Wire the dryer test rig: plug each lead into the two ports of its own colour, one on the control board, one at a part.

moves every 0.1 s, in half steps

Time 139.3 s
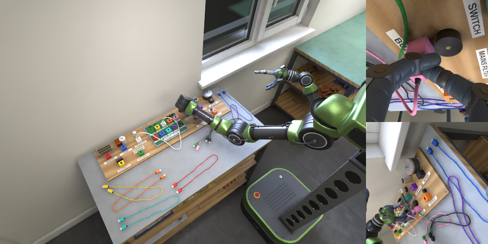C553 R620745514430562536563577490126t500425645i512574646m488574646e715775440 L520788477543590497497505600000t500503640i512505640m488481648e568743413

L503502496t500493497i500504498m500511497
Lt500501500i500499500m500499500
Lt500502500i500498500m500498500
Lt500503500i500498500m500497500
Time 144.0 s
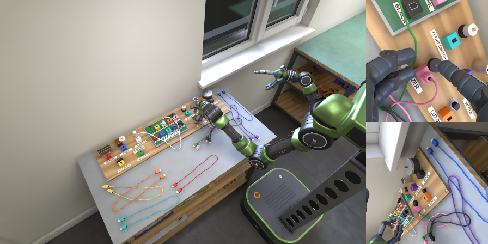C553 R620745514430562536563577490126t500425645i512574646m488574646e715775440 L514767465461586532501465594025t500522646i512479647m488480647e598769392

L496498469516494539500
L498500468514494540500
L498502468514492540500
L500502467515492541500
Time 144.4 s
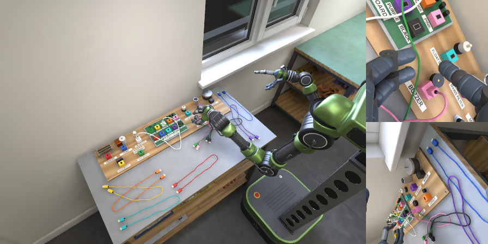C553 R620745514430562536563577490126t500425645i512574646m488574646e715775440 L513767460441572537506458591025t500522646i512479647m488480647e609773384

L501502469515490541500
L503504468515488541500
L503504470513488541500
L504506471513486541500
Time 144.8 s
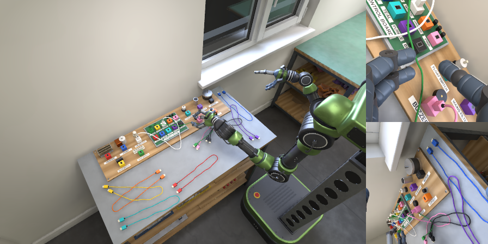C553 R620745514430562536563577490126t500425645i512574646m488574646e715775440 L513767455424552538511452587025t500522646i512479647m488480647e622775377

L504506471510484540500
L505508469507480539500
L504508467506476537500
L506508466504474536500
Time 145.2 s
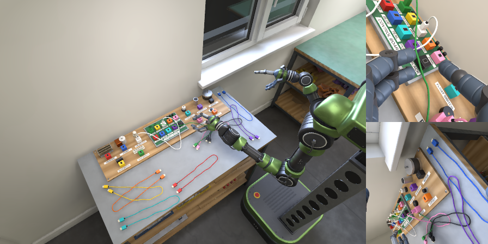C553 R620745514430562536563577490126t500425645i512574646m488574646e715775440 L513768450410532530512451586025t500522646i512479647m488480647e631775371

L506510466502472532500
L509512467497468526500
L509512467494468520500
L508508474492472517500
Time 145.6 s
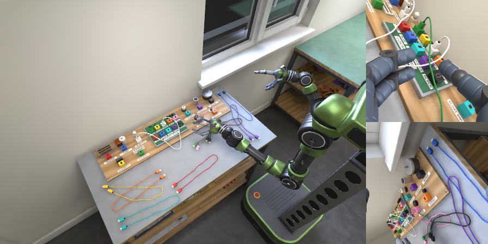C553 R620745514430562536563577490126t500425645i512574646m488574646e715775440 L514770444403518513503454589025t500522646i512479647m488480647e635775368

L506508480492478511500
L506510484491482504500
Re500500500 L507510486492484502500e496500497
L508508483488480499500
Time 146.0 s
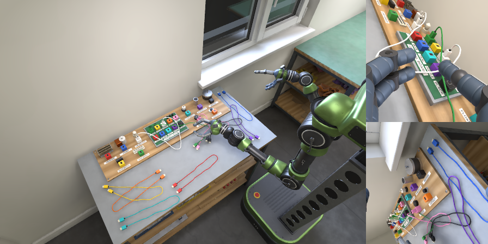C553 R620745514430562536563577490126t500425645i512574646m488574646e715774439 L514772441401515502495458590025t500522646i512479647m488480647e635773367

L510514480485474496500
L510514480478470491500
L508518481474472488500
L507518481472474482500
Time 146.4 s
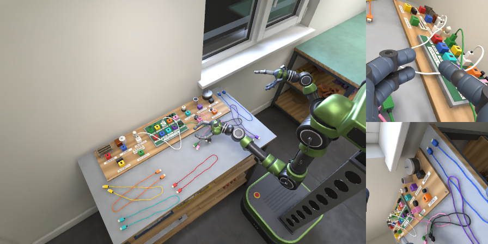C553 R620745515430562536563577490126t500425645i512574646m488574646e715775440 L516774437403519484479470593025t500522646i512479647m488480647e633775367

L505516482473476480500
L504514485473480475500
L503514488472482473500
L499510489471486472500
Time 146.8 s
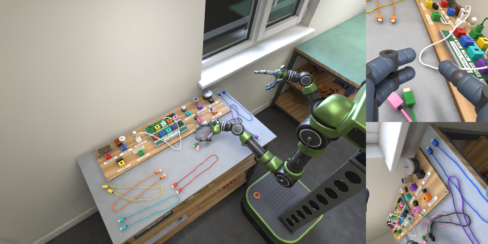C553 R620745514430562536563577490126t500425645i512574646m488574646e715775440 L516778434409528469464489593025t500522646i512479647m488480647e630775370

L500510491471488472500
L498506492473490471500
L499506494475492470500
L498502496477494471500
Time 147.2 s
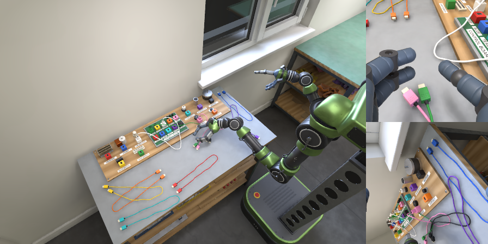C553 R620745514430562536563577490126t500425645i512574646m488574646e715775440 L516779433417537458459510591025t500522646i512479647m488480647e625775376

L498502496479496474500
L501500497484498481500
L501500497489500485500
L502498499
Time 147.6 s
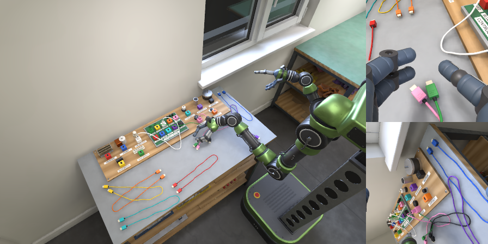C553 R620745514430562536563577490126t500425645i512574646m488574646e715775440 L516780433422542454460523589025t500522646i512479647m488480647e622775380

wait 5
L501500497
hold
hold
L499498498
hold
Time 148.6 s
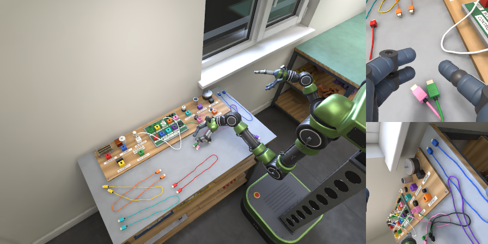C553 R620745514430562536563577490126t500425645i512574646m488574646e715775440 L516780433422543454461524589025t500522646i512479647m488480647e621775380

hold
hold
L497520499502498495500
L491542500506496490500
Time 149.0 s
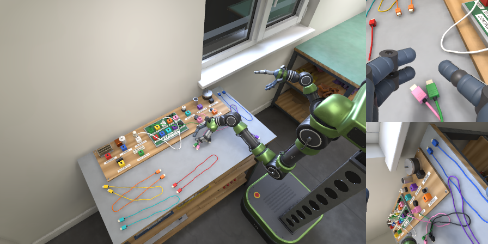C553 R620745514430562536563577490126t500425645i512574646m488574646e715775440 L515781433423544454460524589025t500522646i512479647m488480647e621775381

L487558500509496487500
L486560498509496487500
L490550498
L495536498505498496500
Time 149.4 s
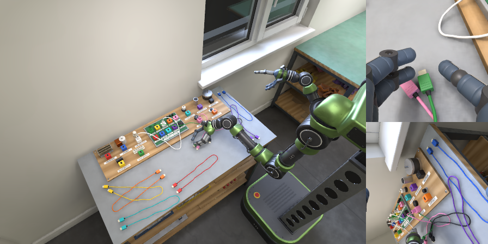C553 R620745514430562536563577490126t500425645i512574646m488574646e715775440 L513791433427551454460523589025t500522646i512479647m488480647e620775382

L498522501
L499512503
L498510505
L498508510
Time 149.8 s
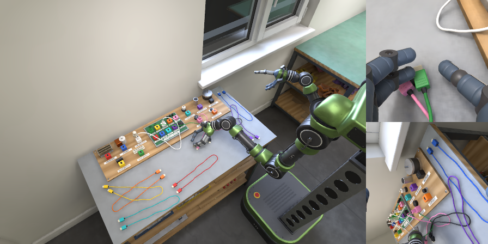C553 R620745514430562536563577490126t500425645i512574646m488574646e715775440 L512794433428552454460522589025t500522646i512479647m488480647e619775382

L496508511
L495508513
L495510513m500502499
L497512512m500505499
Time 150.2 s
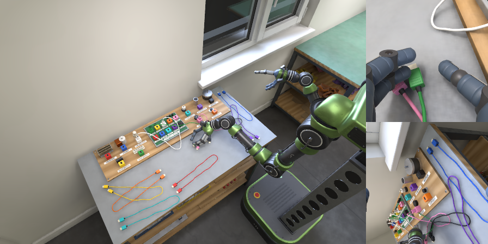C553 R620745514430562536563577490126t500425645i512574646m488574646e715775440 L512795435427551454460522589028t500522646i512479647m488474648e618775383

L499512512
Lm500510498
L501510506m500513498
Lm500516497
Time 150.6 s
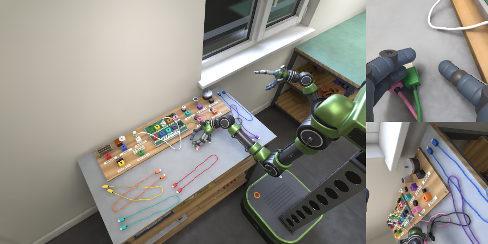C553 R620745514430562536563577490126t500425645i512574646m488574646e715775440 L511795437427551454460523589030t500522646i512479647m488470648e617774384

Lm500518497
Lm500520496
L502510499m500519495
Lm500520495
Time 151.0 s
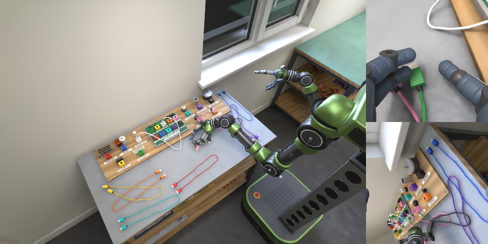C553 R620745514430562536563577490126t500425645i512574646m488574646e715775440 L512795437427551454460523589026t500522646i512479647m488477647e617774385

Lm500518495
hold
hold
L501504497
L504498498500500500500m500511497
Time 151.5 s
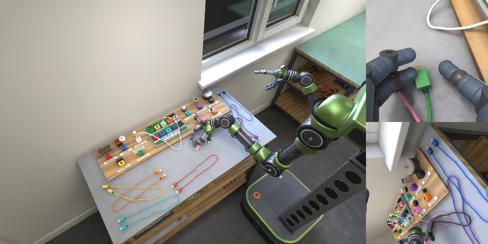C553 R620745514430562536563577490126t500425645i512574646m488574646e715775440 L512795437427551454460523589023t500522646i512479647m488483646e617774384

L512498501497500508500m500510497
L520502504492500517500m500507498
L520508504m500503499
L514514502495500509500m500500501
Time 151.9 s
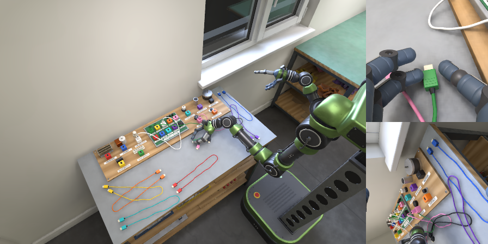C553 R620745515430562536563577490126t500425645i512574646m488574646e715775440 L514795438425545452458523588020t500522646i512479647m488490644e619775383

L506512499m500494502
L504512498m500491503
L502508499m500492502
Lm500494501
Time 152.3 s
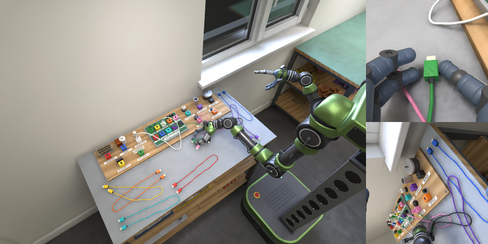C553 R620745514430562536563577490126t500425645i512574646m488574646e715775440 L514797438424543452458523588023t500521646i512479647m488484646e619775383

hold
Lt500495500i500505500m500503501
Lt500494500i500506500m500504500
Lm500505500
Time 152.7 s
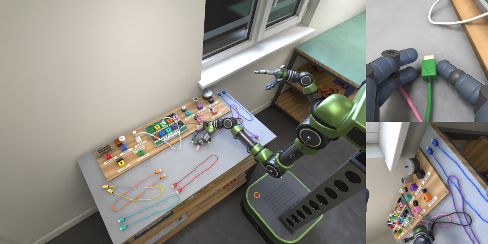C553 R620745514430562536563577490126t500425645i512574646m488574646e715775440 L514797438424543452458523588019t500518646i512483647m488482647e619775383

Lt500494500i500506500m500506500
Lt500494500i500506500m500507500
Lt500494500i500506500m500507499
Lt500494500i500506500m500508499
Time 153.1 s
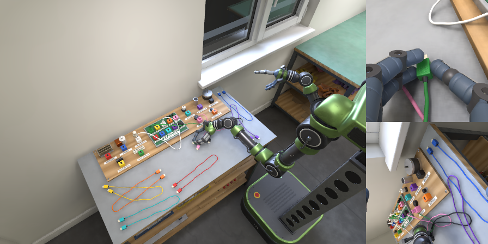C553 R620745514430562536563577490126t500425645i512574646m488574646e715775440 L514797438424543452458524588008t500512646i512489647m488483648e619775383

Lt500500499i500506499m500504498
Li500506499
Li500506500
hold
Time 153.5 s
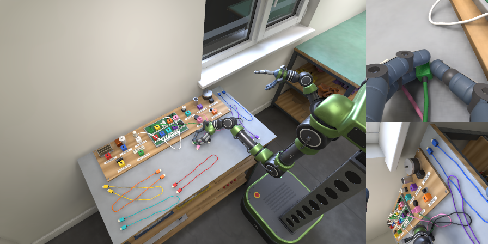C553 R620745514430562536563577490126t500425645i512574646m488574646e715775440 L514797438424543452458524588006t500512645i512496646m488483648e619775383

Li500502500m500503499
Lt500485493i500510494m500515494
Lt500472483i500520487m500526488
Lt500464474i500526481m500534481
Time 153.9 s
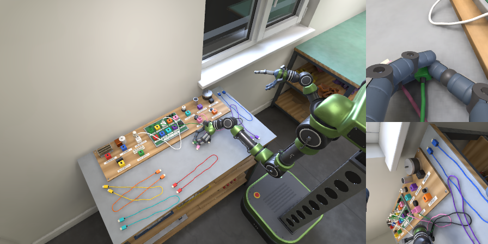C553 R620745514430562536563577490126t500425645i512574646m488574646e715775440 L514797438424543452458524588000t500508643i512502644m488483647e619775383

Lt500468477i500523484
Lm500535482
Li500519487
hold
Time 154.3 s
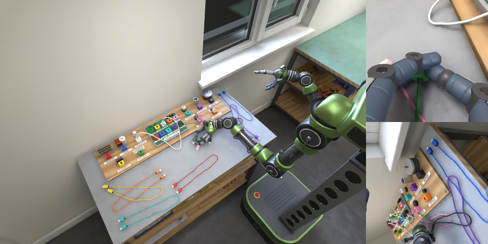C553 R620745514430562536563577490126t500425645i512574646m488574646e715775440 L514797438424543452458524588000t500505641i512506641m488482647e619775383

hold
hold
L504492494500496500500
L506482490498494501500
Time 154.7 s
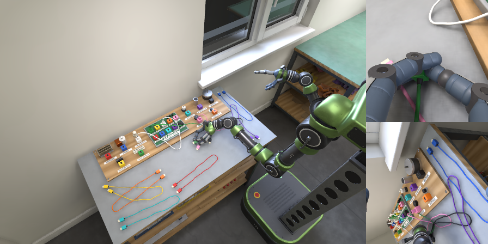C553 R620745514430562536563577490126t500425645i512574646m488574646e715775440 L514797437424543451457524587000t500505641i512506641m488482648e619775383

L508468485498490501500
L510458480499488503500t500475484i500514491m500532485
L517458470501482502500t500480489i500510494m500528488
L527460463500476500500t500485492i500506496m500523490
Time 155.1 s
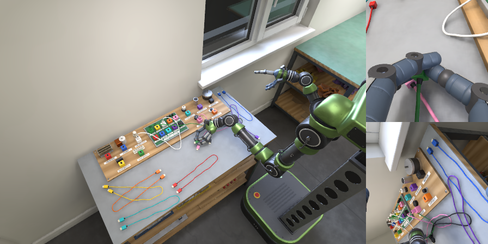C553 R620745514430562536563577490126t500425645i512574646m488574646e715775440 L517790434428542445450524584000t500505642i512506642m488482648e619775383

L538468453500470500500t500489495i500503498m500520492
L548476451500468500500
L558484450500466500500
L570492456500468500500t500485492i500507496m500521491
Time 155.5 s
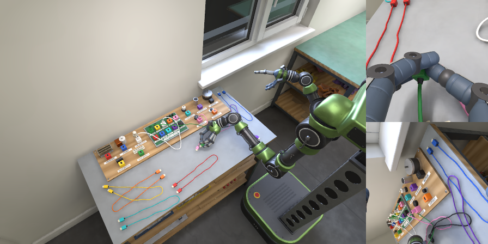C553 R620745514430562536563577490126t500425645i512574646m488574646e715775440 L525786426439543433436524573000t500506642i512504643m488482648e621775382

L577498466500468500500t500487494i500506497m500519493
L579504476500470500500t500484491i500508495m500522490
L577510490500472500500t500480489i500511494m500526489
L575516500500478500500t500477486i500514492m500529487
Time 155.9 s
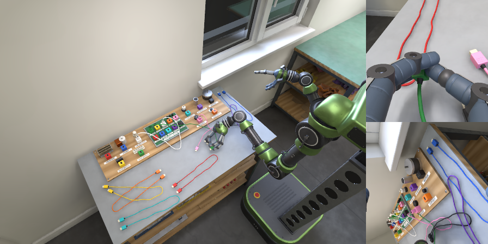C553 R620745514430562536563577490126t500425645i512574646m488574646e715775440 L538788422451543424425524561000t500505642i512505642m488482648e623775381

L570524509500482500500t500474483i500516490m500532485
L561530513500486500500t500479487i500512492m500528487
L552534515500490500500t500484491i500507495m500524490
L541534516500494500500t500489494i500504497m500520492
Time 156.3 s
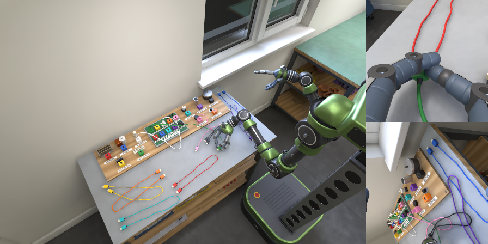C553 R620745514430562536563577490126t500425645i512574646m488574646e715775440 L549793424457543420420523556000t500505642i512505642m488481648e623775381

L531532514500496500500
L523526511t500491496i500504498m500515495
L514516507t500496498i500502499m500505498
Lt500500499i500500499m500499500
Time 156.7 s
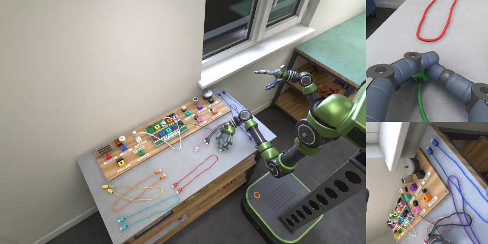C553 R620745514430562536563577490126t500425645i512574646m488574646e715775440 L552797426458542420420524555000t500506642i512504643m488480648e624775382

Lt500501500i500498500m500498500
L502500499t500503500i500497500m500497500
Lt500504500i500496500m500497499
Lt500510502i500482503m500494499
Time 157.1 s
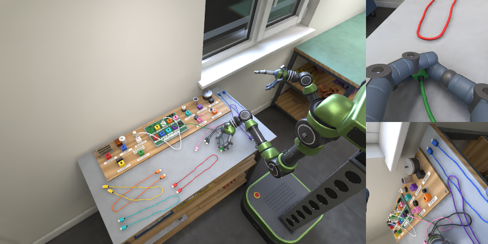C553 R620745514430562536563577490126t500425645i512574646m488574646e715775440 L552797426458543420420524555001t500508642i512502642m488477648e623775382

Lt500512503i500479504m500496499
Lt500510503m500499499
Lt500506502i500490502m500504499
Lm500506499
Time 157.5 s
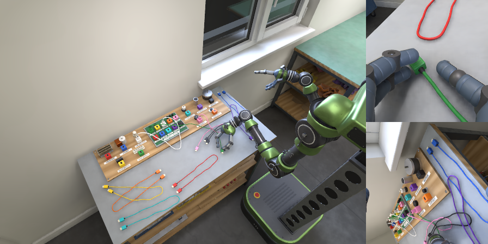C553 R620745514430562536563577490126t500425645i512574646m488574646e715775440 L552797426458543420420524555024t500520645i512482646m488476647e623775382

Lm500505500
hold
Lt500501500i500499500
hold
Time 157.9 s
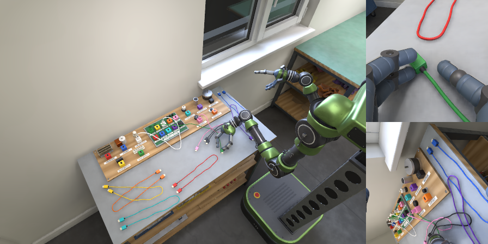C553 R620745514430562536563577490126t500425645i512574646m488574646e715775440 L552797426458543420420524555023t500520645i512481647m488480647e624775382

Lt500502500
hold
L503496501
L504490503
L507476510
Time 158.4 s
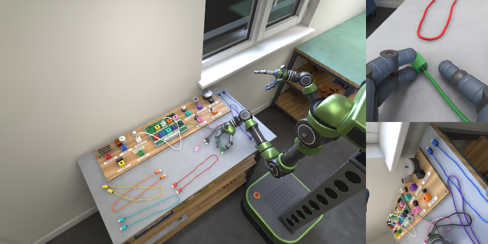C553 R620745514430562536563577490126t500425645i512574646m488574646e715775440 L553797426458543420420524555025t500522645i512480647m488480647e623775382

L510462517t500499500
L507456523500506500500
L493458523499516498500
L465462530499528498500
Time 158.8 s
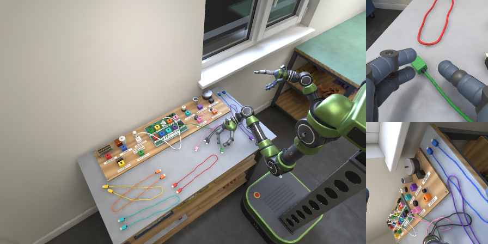C553 R620745515430562536563577490126t500425645i512574646m488574646e715775440 L553790430456543421421524557024t500521645i512480647m488480647e623775384

L431460537500538500500
L414460543500540500500
L415466540501538502500
L434474533500532500500
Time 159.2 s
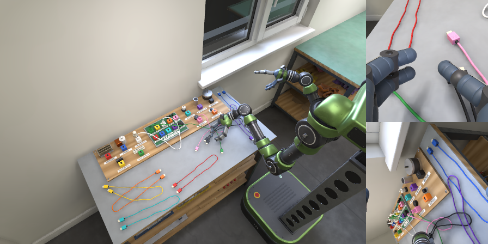C553 R620745514430562536563577490126t500425645i512574646m488574646e715775440 L540784437440543432436524572024t500521645i512480647m488480647e621775386

L455482521500528500500
L475488512500522500500
hold
hold
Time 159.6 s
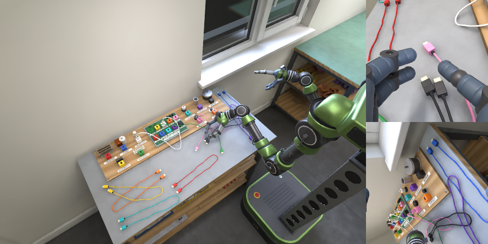C553 R620745514430562536563577490126t500425645i512574646m488574646e715775440 L534782440432543441446525581024t500521645i512480647m488480647e621775385

hold
hold
L498512486508500494500
L493524472514500487500
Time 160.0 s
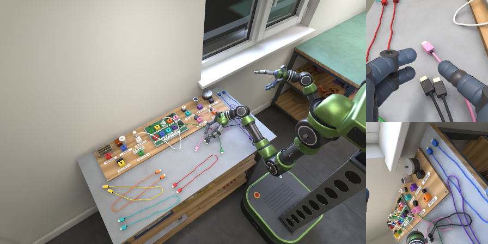C553 R620745515430562536563577490126t500425645i512574646m488574646e715775440 L534783439432545442447524581024t500521645i512480647m488480647e621775384

L490532460519500480500
L487534459521502479500
L487534459523502478500
L488534461521502479500
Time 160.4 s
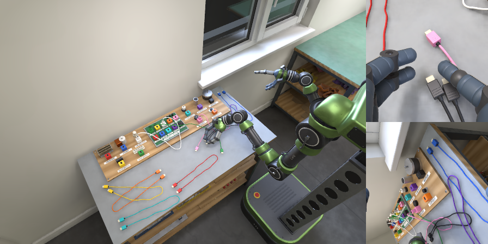C553 R620745514430562536563577490126t500425645i512574646m488574646e715775440 L532789433438560449450520584024t500521645i512480647m488480647e623775379

L493536470515500484500
L497536484
L504530494
L509522496
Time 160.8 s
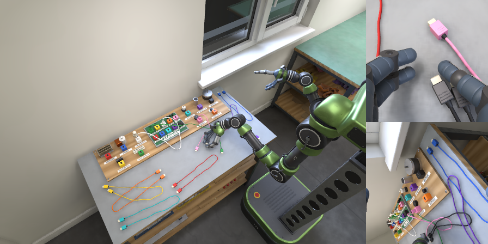C553 R620745514430562536563577490126t500425645i512574646m488574646e715775440 L531795430441566452451519585024t500521645i512480647m488480647e625775377

L516510497
L522504496
L526500499
L529500502
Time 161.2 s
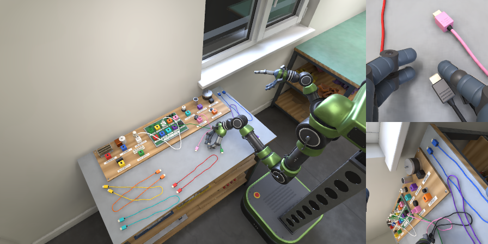C553 R620745514430562536563577490126t500425645i512574646m488574646e715775440 L534796430441565452451518585023t500521645i512480647m488480647e626775375

L529500506
L528500509
L525498510t500501501
L519494508
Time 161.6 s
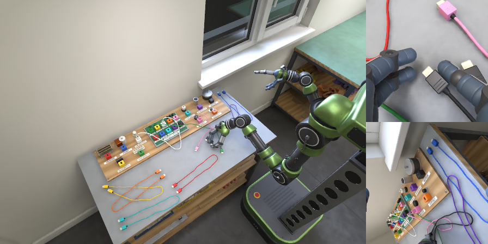C553 R620745514430562536563577490126t500425645i512574646m488574646e715775440 L539796432441566452451518585024t500521646i512480647m488480647e627775373

L512488507
L503480507499500503500
L492476515493498508500
L483474526485498516500t500500499
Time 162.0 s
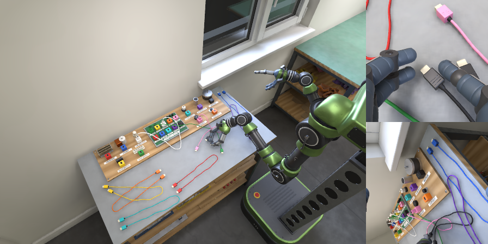C553 R620745514430562536563577490126t500425645i512574646m488574646e715775440 L539793433440563451450519585024t500521646i512480647m488480647e626775374

L474480539479496521500
L469488548476496525500
L470494545478496524500
L478498537481498520500
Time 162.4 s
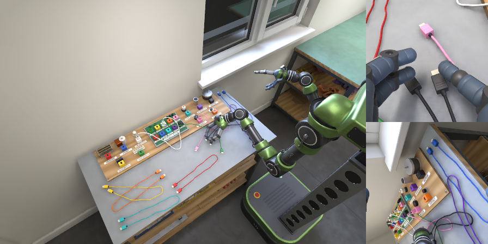C553 R620745515430562536563577490126t500425645i512574646m488574646e715775440 L534791441434547442446523581024t500521645i512480647m488480647e622775383

L486500522
L494500510494500507500
hold
hold
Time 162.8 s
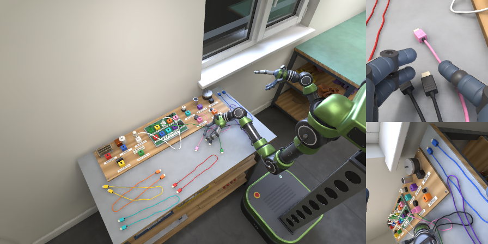C553 R620745514430562536563577490126t500425645i512574646m488574646e715775440 L532791443432542440444524580024t500521645i512480647m488480647e620774387

hold
hold
hold
hold
hold
